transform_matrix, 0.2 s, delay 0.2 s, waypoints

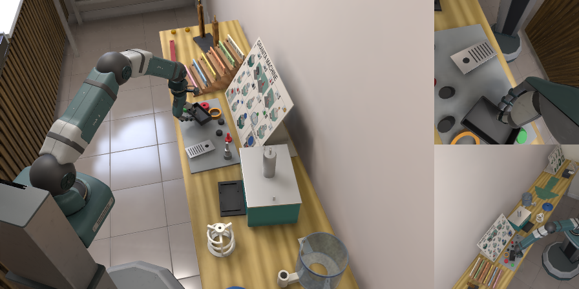R 674 -131 861, 47 -37 -80, -63 49 -60, 5, tips 15 35 125, 24 55 126, 6 56 125. Base. Camera -386 -654 1954, 63 25 -74, 31 -95 -6
matrix: -0.616 -0.630 0.473 0.674 -0.788 0.492 -0.371 -0.131 0.001 -0.601 -0.799 0.861; gripper: 0.005; thumb: 0.015 0.035 0.125; index: 0.024 0.055 0.126; middle: 0.006 0.056 0.125
base: 0.000 0.000 0.000

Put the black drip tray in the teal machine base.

matrix: -0.627 -0.621 0.471 0.670 -0.779 0.500 -0.378 -0.132 -0.001 -0.603 -0.797 0.868; gripper: 0.003; thumb: 0.015 0.036 0.123; index: 0.024 0.053 0.125; middle: 0.006 0.055 0.125
